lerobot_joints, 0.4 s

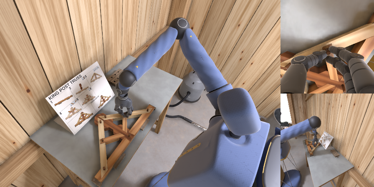R joints 119 17 -113 117 -68 21 -20, 621 14 61, -3 -5 -100, -89 -46 5, 0, tips 0 -11 176, 15 14 178, -15 6 175. Torso joints 648. Base. Camera 192 523 1024, 36 -56 -74, -78 -62 10
{"j1.pos": 119.1, "j2.pos": 17.0, "j3.pos": -113.0, "j4.pos": 116.6, "j5.pos": -68.0, "j6.pos": 20.9, "j7.pos": -20.2, "grip.pos": 0, "thumb_x.pos": 0.0, "thumb_y.pos": -11.4, "thumb_z.pos": 176.1, "index_x.pos": 15.2, "index_y.pos": 13.6, "index_z.pos": 178.1, "middle_x.pos": -15.2, "middle_y.pos": 5.6, "middle_z.pos": 175.4, "t1.pos": 648.1, "forward.pos": 0.0, "left.pos": 0.0, "turn_left.pos": 0.0}

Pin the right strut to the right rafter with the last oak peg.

{"j1.pos": 119.1, "j2.pos": 17.0, "j3.pos": -113.0, "j4.pos": 116.5, "j5.pos": -68.0, "j6.pos": 20.9, "j7.pos": -20.2, "grip.pos": 3, "thumb_x.pos": 0.0, "thumb_y.pos": -15.3, "thumb_z.pos": 176.0, "index_x.pos": 15.2, "index_y.pos": 17.3, "index_z.pos": 178.2, "middle_x.pos": -15.2, "middle_y.pos": 9.6, "middle_z.pos": 175.4, "t1.pos": 647.9, "forward.pos": 0.0, "left.pos": 0.0, "turn_left.pos": 0.0}
